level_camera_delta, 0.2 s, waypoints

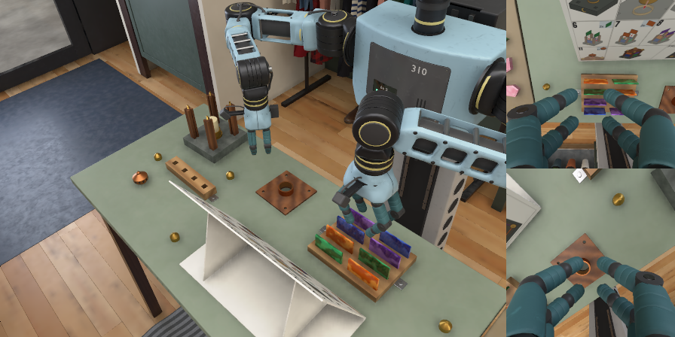R -50 732 885, 0 100 1, -3 -1 100, 14, tips 19 -15 131, 19 15 131, -19 15 131, -19 -16 131. L 147 615 517, 0 100 0, -67 0 74, 28, tips 19 22 130, 19 -22 130, -19 -22 130, -19 22 130. Base. Camera 895, -6 67 74, 100 10 0

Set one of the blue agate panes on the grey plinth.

R552518430499531500499t500500501i500500500m500500500r500500500 L531510452500500500505t500502500i500497501m500497501r500504500 B501500500
